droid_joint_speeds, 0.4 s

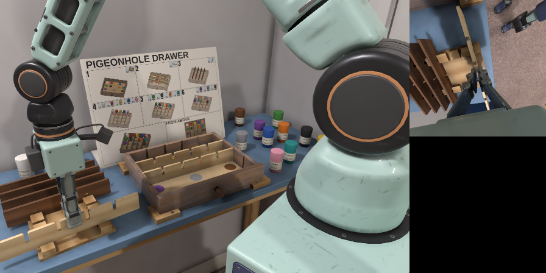R joints -7 43 16 108 -20 32 -40, 474 159 61, 0 0 -100, -97 24 0, 5. Torso joints 405. Camera -44 377 489, 57 -69 -44, -76 -65 2

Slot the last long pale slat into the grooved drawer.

[0.08, -0.22, 0.10, 0.00, 0.09, 0.22, -0.07, 1.00, 0.000]
